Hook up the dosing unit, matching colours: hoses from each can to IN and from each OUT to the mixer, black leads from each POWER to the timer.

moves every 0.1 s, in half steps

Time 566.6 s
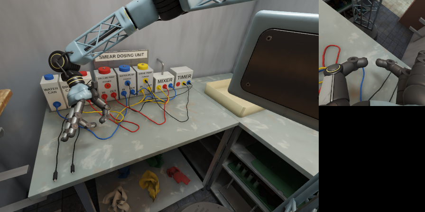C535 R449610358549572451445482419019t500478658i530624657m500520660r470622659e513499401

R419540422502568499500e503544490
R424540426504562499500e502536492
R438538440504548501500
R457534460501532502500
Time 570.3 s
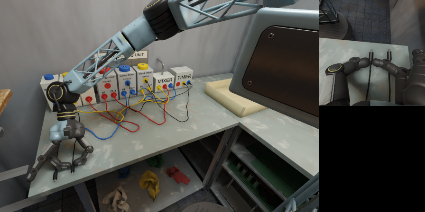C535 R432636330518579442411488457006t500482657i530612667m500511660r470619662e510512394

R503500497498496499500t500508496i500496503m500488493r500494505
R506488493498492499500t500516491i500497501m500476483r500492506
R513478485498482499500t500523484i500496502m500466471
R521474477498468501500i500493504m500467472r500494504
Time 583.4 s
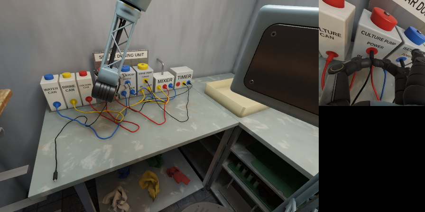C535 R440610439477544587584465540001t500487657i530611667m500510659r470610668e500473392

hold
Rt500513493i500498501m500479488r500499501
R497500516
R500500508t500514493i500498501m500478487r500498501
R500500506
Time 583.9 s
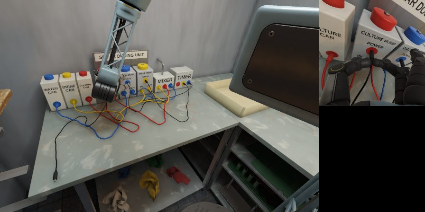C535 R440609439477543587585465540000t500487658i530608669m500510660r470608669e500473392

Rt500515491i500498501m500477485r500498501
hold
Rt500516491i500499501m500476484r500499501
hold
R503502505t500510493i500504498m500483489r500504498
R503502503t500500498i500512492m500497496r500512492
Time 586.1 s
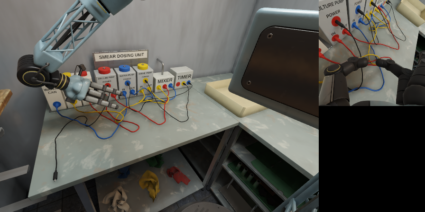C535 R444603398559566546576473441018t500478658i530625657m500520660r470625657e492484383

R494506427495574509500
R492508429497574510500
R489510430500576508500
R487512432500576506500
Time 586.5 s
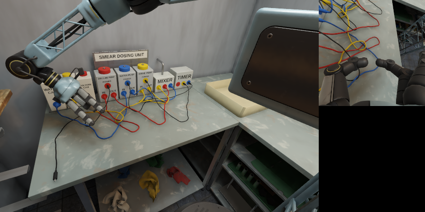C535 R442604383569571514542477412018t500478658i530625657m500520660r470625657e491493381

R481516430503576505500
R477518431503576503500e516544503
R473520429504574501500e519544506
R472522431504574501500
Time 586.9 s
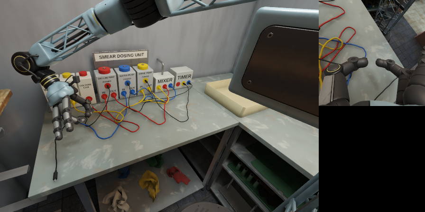C535 R437607367565573478489481402018t500478658i530625657m500520660r470625657e493502381

R467524428502576499500
R464524429503576497500
R460528430501576496500
R458530429501574496500
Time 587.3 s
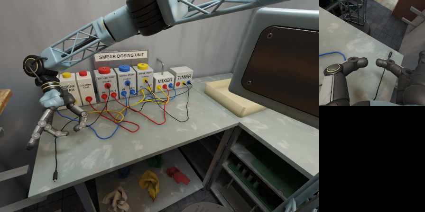C535 R427614349544572446434485426018t500478658i530625657m500520660r470625657e498509384

R459532427501568498500
R458532429501558498500
R468532445500540500500
R476528462499522502500
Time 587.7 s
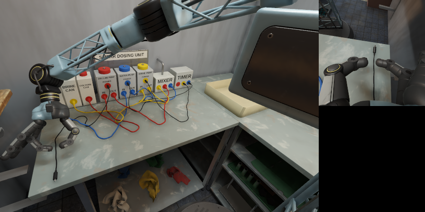C535 R419620336525572436413488452018t500478658i530625657m500520660r470625657e503513387

R487520480499512502500
R496510493
hold
R500502500
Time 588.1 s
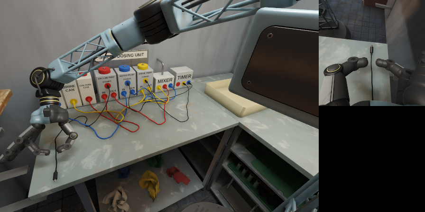C535 R418622334522572434411487457018t500478658i530625657m500520660r470625657e503515387

hold
R500500500
hold
hold
R506514481500498500500
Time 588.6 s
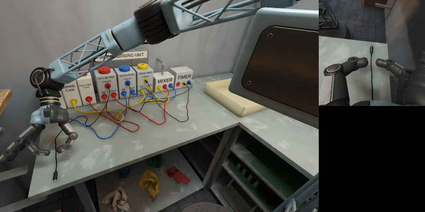C535 R417623333521572434411487457018t500478658i530625657m500520660r470625657e503515387

R512528460
R515536450502496501500
R513536454
R510538467500498500500
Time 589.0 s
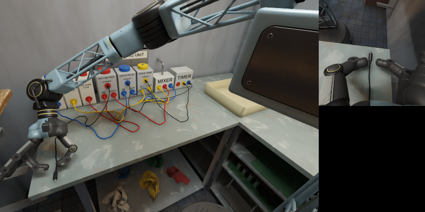C535 R420630323523573435412487455018t500478658i530625657m500520660r470625657e502519384

R505534483
R502526492
R501520496
R500512500
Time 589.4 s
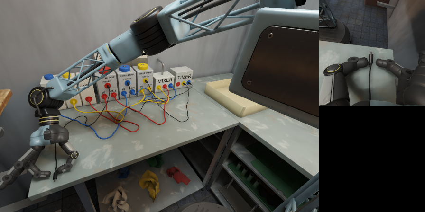C535 R421635321523572435412488454018t500478657i530625657m500520660r470625657e501523381

hold
R499508502
hold
R498506501
Rt500499502
hold
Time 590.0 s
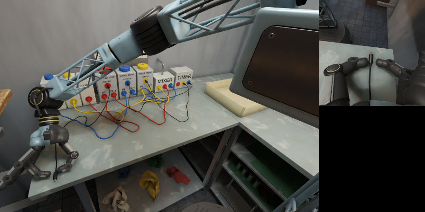C535 R421636322523573435412488455018t500479657i530625657m500520660r470625657e501523380

R499504502
R499500502t500499502
R499500504500502500500
R499502504500504500500
R499504504499504502500
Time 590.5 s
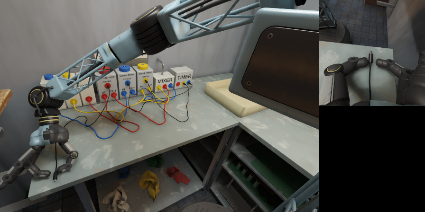C535 R421635322523573435411488456018t500479658i530625657m500520660r470625657e501522381

R499508504
Rt500498501
Rt500498502
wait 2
Rt500502501m500497500
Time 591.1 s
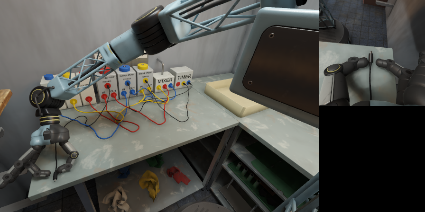C535 R421635322522573435411488457018t500479658i530625657m500520660r470625657e502523381

Rt500504500m500495500
hold
Rt500504500m500495500
R500506500m500495500
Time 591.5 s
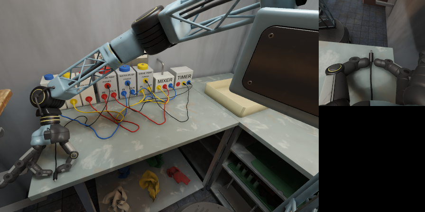C535 R421636322522573435411488457010t500482657i530625657m500515660r470625657e502523381

Rm500495500
Rt500503501m500495500
Rt500499501i500499501m500498499r500499501
Rt500500499i500495505m500497498r500493506
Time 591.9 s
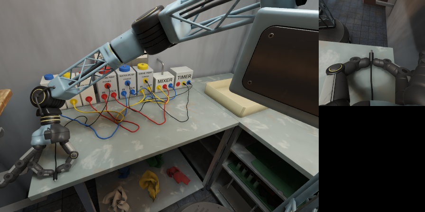C535 R421636322521573435411488457006t500483657i530625657m500512661r470625657e502523382

Rt500500499i500493506
Rt500502500i500493506m500496498r500492506
Ri500493506r500492506
Ri500492506r500492506
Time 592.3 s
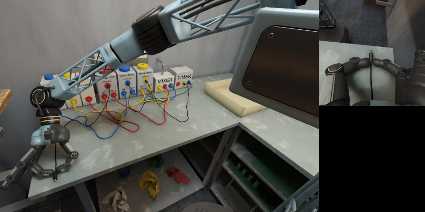C535 R421636322521573435411488457006t500482656i530618663m500512660r470617663e502523381

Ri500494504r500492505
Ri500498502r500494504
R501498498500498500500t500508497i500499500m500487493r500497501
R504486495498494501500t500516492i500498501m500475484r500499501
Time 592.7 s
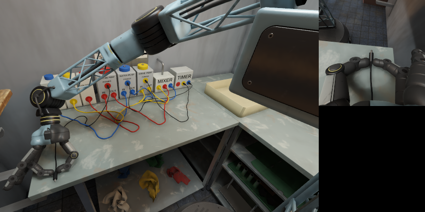C535 R421636322522573435411488456006t500483657i530612667m500512660r470608669e502522381

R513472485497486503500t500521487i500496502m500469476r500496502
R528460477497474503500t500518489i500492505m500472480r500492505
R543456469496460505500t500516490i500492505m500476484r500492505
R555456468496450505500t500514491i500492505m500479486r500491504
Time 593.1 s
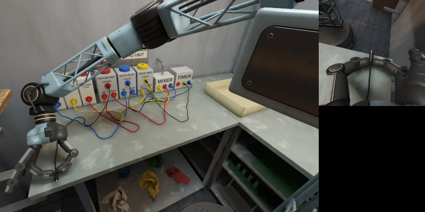C535 R426628318531572439421484441005t500483658i530605671m500511661r470602673e501517383

R567458478497446503500t500516489i500492504m500475483r500494503
R576458491498444501500t500518488m500472480
R584462504498446499500t500521486m500469477r500498501e495466509
R587466517499448498500t500523483i500496501m500466473e504466516
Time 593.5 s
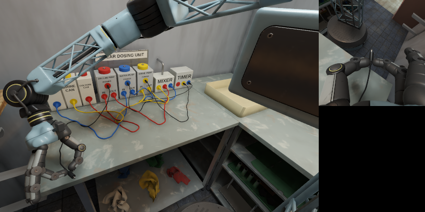C535 R443619315551573454451481415005t500483659i530597675m500511660r470596676e499509385

R590474528499454498500t500525481i500497501m500464470e510466522
R592482535501460498500e517468528
R592486542501466498500
R591490545499470498500t500526480
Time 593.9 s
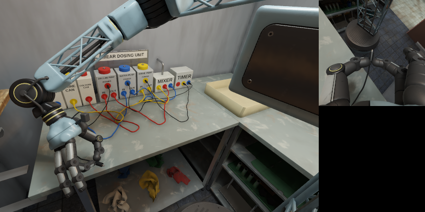C535 R463615322563572471479481404004t500483659i530594676m500510660r470595676e503502391

R590492549499474498500
R592494550499476498500e542476541
R591494552498478499500e546476543
R591496554501478498500e543476538
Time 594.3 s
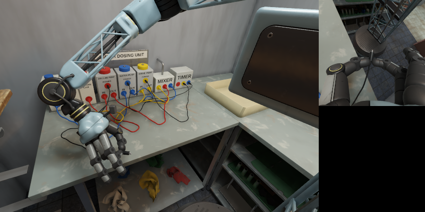C535 R482614333567572482496479402004t500483660i530594676m500510660r470595676e512496400

R589496553501478498500e539474532
R587498553501478498500t500526479m500465472e542474533
R586498556501476498500
R585500558501476498500t500525480m500467474r500499500
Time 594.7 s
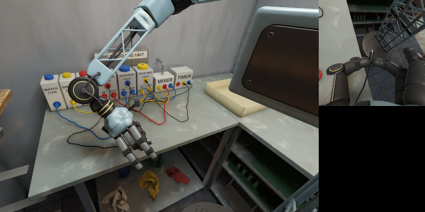C535 R501613345569572494513479403004t500483660i530594676m500510660r470595676e521490408

R582500562500476500500e538468526
R580502563500474500500t500526478m500465472e539476524
R576502566501474498500r500501500e541474524
R574502568502474499500e537472521
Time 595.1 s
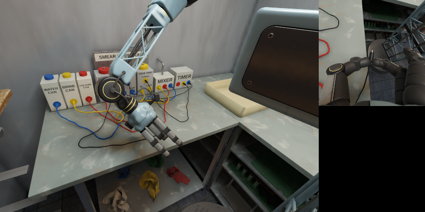C535 R519614359569572506531479407004t500483660i530594676m500510660r470594676e530484413

R571500571502474501500
R570502573500474500500
R567500576501472498500
R563502577501470498500e533472514
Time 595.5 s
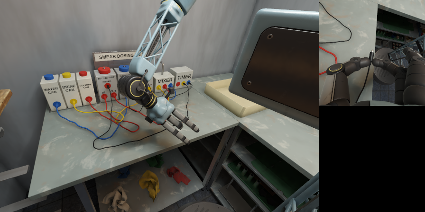C535 R534614375566572520549479415004t500483660i530594676m500510660r470595676e538476417

R560502578502470501500e539468516
R562502581502468501500e534466512
R557500583501466498500m500466473e531468509
R552498584501466498500e535466510
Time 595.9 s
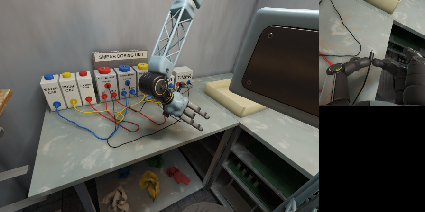C535 R546614391561572534565479427004t500483660i530594676m500510660r470595676e547469420

R550500585500464500500
R547500589500464500500
R540500591502464501500
R535500594502462501500
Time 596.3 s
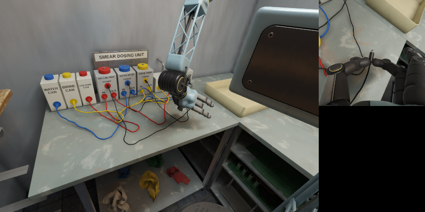C535 R557614413549572550584478450004t500483660i530594676m500510660r470595677e554462422

R533500595500460500500
R530500596500460500500e542472506
R523498599500460500500t500526477m500466474e544476505
R517500599502458501500
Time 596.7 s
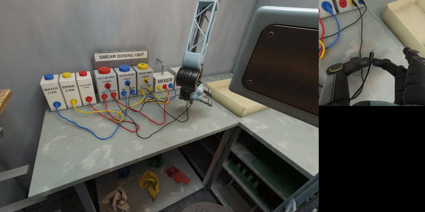C535 R564615434532572562595477477004t500483660i530594676m500510660r470595677e562455423

R512500601502458501500
R508502602500458500500
R501504602500458500500
R495504601501458502500
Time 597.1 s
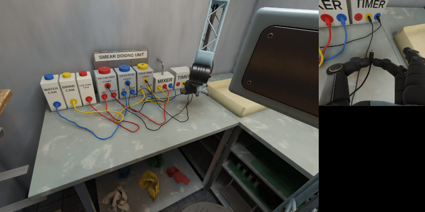C535 R565615456512572569597477507004t500484659i530594676m500511661r470595677e570451424

R487508600501460502500
R481512599499462504500
R472518594499468504500m500463470
R468524587498474506500t500523482m500462468
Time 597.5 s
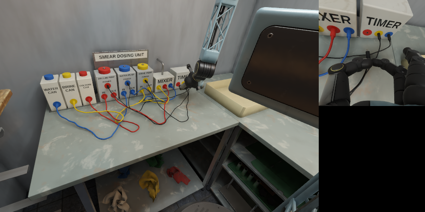C535 R561618477492572569592478533000t500490653i530594676m500507660r470595677e579453425

R468526572498482508500t500520489m500465470
R474522555496488507500
R481512536t500520488
R489504518498498501500t500520487
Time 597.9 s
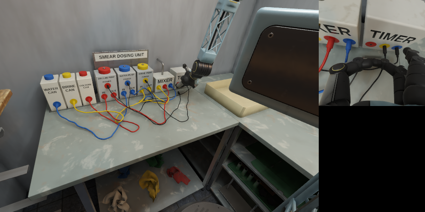C535 R556623489483573566589482543000t500491655i530594676m500507660r470595677e583459426

R494502507
hold
Rt500517488i500496502m500469473r500496501
Rt500514491i500491503m500474478r500492503
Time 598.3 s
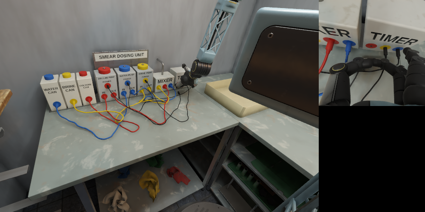C535 R555623490483574565589483543000t500491655i530594676m500507660r470594677e583459426

Rt500511493i500491503m500477482r500491503
Rt500509494i500492503m500479484r500492503
R502490494t500506496i500504499m500485488r500502499
R504478485t500497500i500521491m500499495r500517492
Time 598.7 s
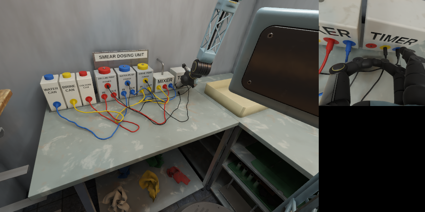C535 R555622490483574565589483543000t500490655i530586680m500507660r470587679e584458426

R506472473498504499500t500489502i500528486m500511499r500527486
R507470460496506499500t500487503i500530482m500513500r500531481
R506472445494510498500t500490503i500522484m500510501r500521486
R506476431494516498500r500514490
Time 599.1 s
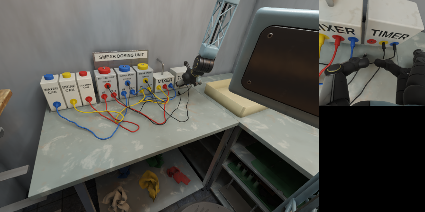C535 R557617483485575565590483540012t500481657i530616664m500516660r470615664e582450424

R505480424495518496500
R504480424493518496500
R504482430492516498500
R503484440494514498500
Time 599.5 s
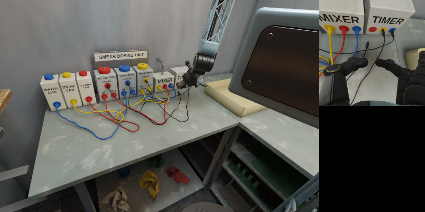C535 R558612465495578562594483528018t500478658i530624657m500519660r470625657e575442422

R502490459495510496500
R500494479
R500498492498502499500
hold
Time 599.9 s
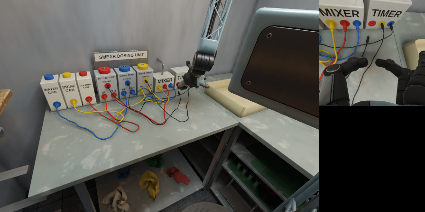C535 R558610459499580561596483524018t500478658i530624657m500519660r470625657e572440421

hold
R498500501
hold
hold
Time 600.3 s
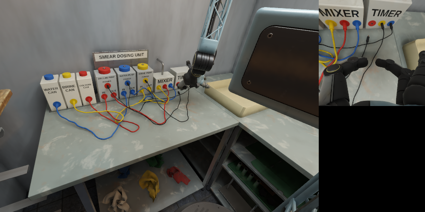C535 R558610459499580560596483524018t500478658i530624657m500519660r470625657e572440421

R490518491485508502500
R480538484470514504500
R471550477458518507500
R468554474454522507500
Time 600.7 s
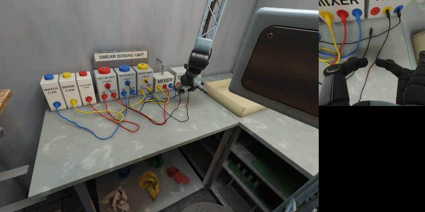C535 R555618456501590544598490518018t500478658i530624657m500519660r470625657e568441421

R469552476458520507500
R472552481465514504500
R481548488479508502500
R487542494489504501500
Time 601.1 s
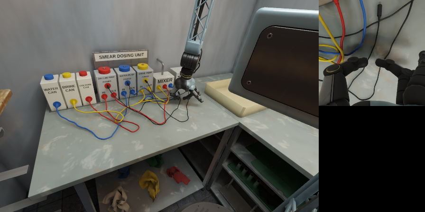C535 R549629451501598521600497508018t500478658i530624657m500519660r470625657e556447420

R494536498
R496530499
R498522499
R500514500
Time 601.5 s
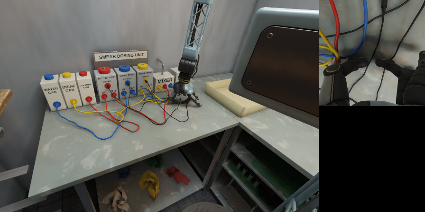C535 R548636451501598519600497507018t500478658i530624657m500519660r470625657e554453421

R500508500
hold
hold
Rt500501501m500499500
Rt500505501m500495500
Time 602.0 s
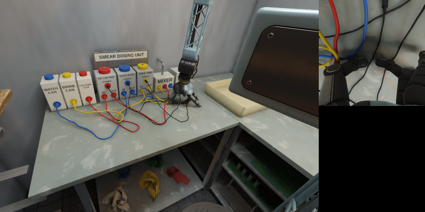C535 R548636451501598519600497507017t500479657i530624657m500519660r470625657e555454421

hold
hold
R502504501t500503501m500496501
Rm500496501
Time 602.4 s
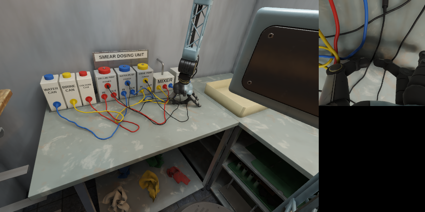C535 R547637451501598519600497507008t500483657i530624657m500514660r470625657e555454421

Rt500503501m500496501
Rt500503500m500495500
Rt500503500m500495500
Rt500503500
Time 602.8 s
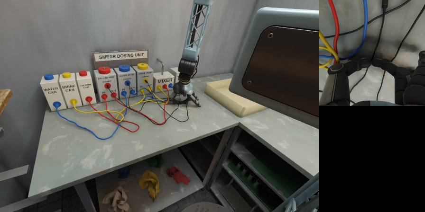C535 R548637451501598519600497507000t500487657i530624657m500508660r470625657e555454421

Rt500503501m500496501
R501504498t500503501m500495501
Rt500504501m500495500
Rt500499500m500499499
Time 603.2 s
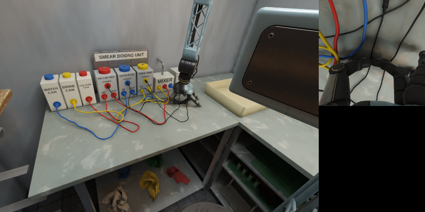C535 R548636451501598519600497507000t500488658i530624657m500507661r470625657e555454421

Rt500502498i500498502m500495497r500499501
Rt500505497i500495504m500491495r500495504
R501504498t500506497i500493506m500489494r500491508
R501494496500502500500i500492506
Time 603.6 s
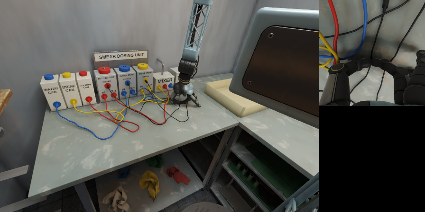C535 R548636451502598519600497507000t500488658i530619661m500507660r470621660e554454421

R502484494500504500500i500492506r500492506
R503468490502508501500i500492506r500492506
R504454485502512501500i500492505r500492506
R507446477502516499500t500504498i500492505m500492496r500492505
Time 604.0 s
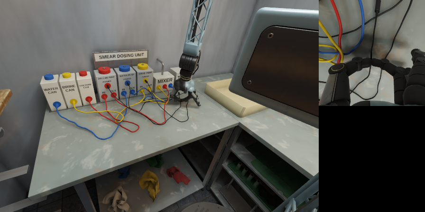C535 R549629448503598520600497500000t500488658i530610668m500507661r470612668e555448419

R508446471503520497500t500505497i500492505m500491495r500492505
R514450467506528495500t500506497i500492505m500490494
R523456463507534492500i500492504m500489493r500494504e456460473
R530468461507538490500i500492504r500494503e440472470
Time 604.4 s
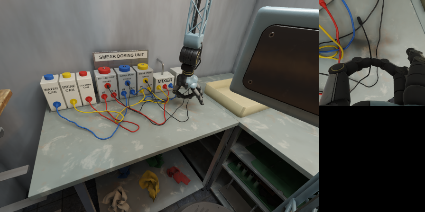C535 R553618441512597523597493478000t500488658i530600673m500507661r470604673e550437415

R535482460508542488500i500493503e436488471
R542496464508540486500r500498501e435506475
R548508472509536484500r500497501e439522482
R545522482507528483500i500499501e445538490
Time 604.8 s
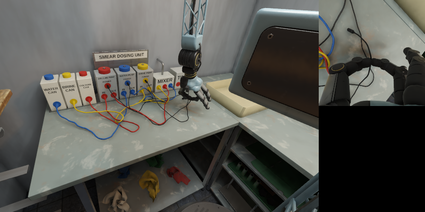C535 R562618434528593524586487450000t500488658i530595676m500507661r470599675e540437411

R538532490506518485500
R527538500504508487500r500497501
R516540503503502490500t500505497m500492495r500497501
R505540504502500494500t500504498m500493496r500498501
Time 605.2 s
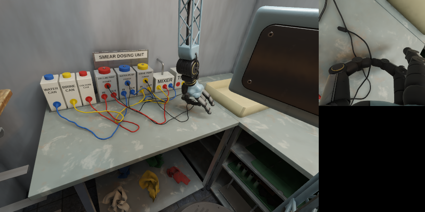C535 R568626434537590524582482445000t500488658i530595676m500507661r470595676e532447411

R504538501501500496500t500503499i500502499m500495497r500502499
R503532503i500505498r500505498
R502526501t500503498i500506497r500506497
R499516502502500499500
